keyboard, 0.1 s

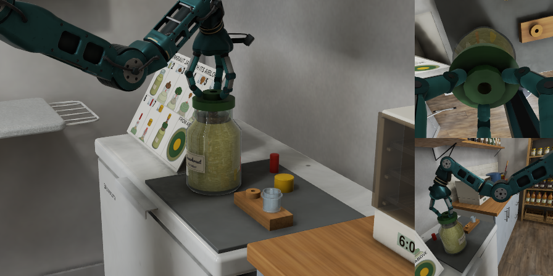R 12 401 1616, 1 100 0, -30 0 -96, 53, tips 0 -34 152, 31 18 152, -30 18 152. Base. Camera 663, 0 31 95, 100 1 0

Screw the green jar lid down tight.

> f1 q11 z8 index 1 0 0
